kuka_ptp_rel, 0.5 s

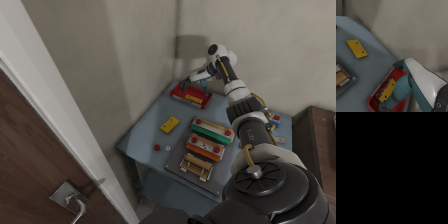R joints 41 54 55 75 -88 -61, 480 -583 91, 1 3 -100, 80 60 2, 96, tips 15 -19 119, 21 109 123, 4 112 122, -12 113 118, -29 111 97. Torso joints 358. Base. Head -39 44. Camera 70 -58 611, 53 -45 -72, -63 -77 2

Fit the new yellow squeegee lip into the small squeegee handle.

PTP_REL {A1 -14.41, A2 6.16, A3 16.54, A4 18.06, A5 -13.24, A6 -16.84}
